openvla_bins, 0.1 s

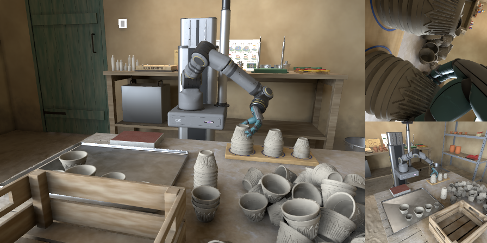R 237 36 981, -80 60 -8, 28 25 -93, 68, tips 12 0 105, 18 82 106, 3 78 106. Base. Camera 379, 0 -97 -25

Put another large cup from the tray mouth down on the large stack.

114 119 123 130 147 117 255 128 126 128 128 129 128 128 131 128 128 128 128
